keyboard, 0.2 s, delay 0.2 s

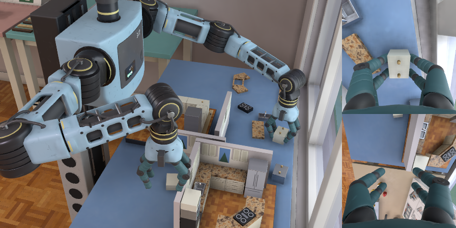R -18 667 653, 0 100 0, 99 0 -12, 56, tips 19 -36 131, 19 36 131, -19 36 131, -19 -36 131. L 389 868 1071, 0 100 0, 84 0 -54, 34, tips 19 25 130, 19 -25 131, -19 -25 131, -19 25 130. Base. Camera 894, 0 59 81, 100 0 0

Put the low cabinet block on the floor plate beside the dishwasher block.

L> r31 x15
